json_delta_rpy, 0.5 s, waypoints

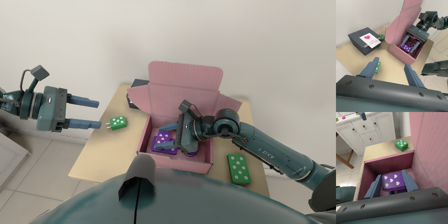R 366 -26 60, 25 79 -56, 95 -30 0, 53. L 411 156 157, 17 -80 -57, -98 -21 0, 70. Base. Head -8 50. Camera 106 -11 497, 64 -9 -77, -14 -99 0

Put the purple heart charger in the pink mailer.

{"right": {"position": {"x": -0.2, "y": -0.1, "z": -13.5}, "rotation": {"roll": 0.0, "pitch": -0.1, "yaw": -0.3}, "grip": 0.41}, "left": {"position": {"x": -0.1, "y": -0.2, "z": -0.3}}, "base": {"forward": -0.2, "left": 0.2, "turn_left": 0.0}}
